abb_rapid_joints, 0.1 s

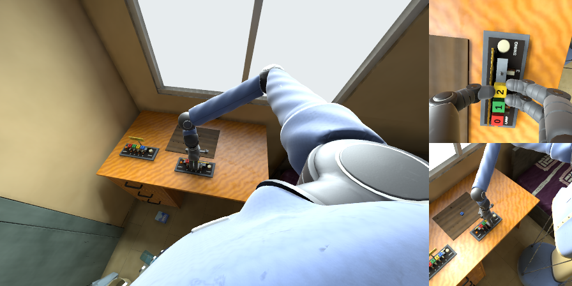R joints 75 39 -108 112 -70 -21 21, 588 -173 823, -1 -2 -100, -78 63 0, 17, tips 0 -21 157, 15 19 159, -15 19 159. Torso joints 859. Base. Head -30 53. Camera 121 -43 1666, 52 -30 -80, -50 -87 0
MoveAbsJ [75.2,38.6,-107.8,112.5,-70.2,-20.9,21.0], vmax, fine, tool0;
g_MoveTo 17.2;
Set_thumb [0.0,-20.9,157.2];
Set_index [15.2,18.7,159.4];
Set_middle [-15.2,18.8,158.7];
Set_torso [858.5];
Set_base [0.0,0.0,0.0];
Set_head [-29.8,52.7];

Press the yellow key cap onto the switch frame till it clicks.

MoveAbsJ [75.4,38.6,-107.7,112.8,-70.6,-20.8,21.4], vmax, fine, tool0;
g_MoveTo 1.9;
Set_thumb [0.0,-5.2,149.8];
Set_index [15.2,4.8,152.7];
Set_middle [-15.2,6.1,153.2];
